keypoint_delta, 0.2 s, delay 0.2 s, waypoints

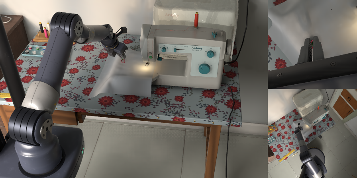R -104 976 1460, 30 86 42, 81 0 -59, 6. Camera 1077, -3 63 77, 100 5 0

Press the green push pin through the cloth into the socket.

R499513500506500497497500503
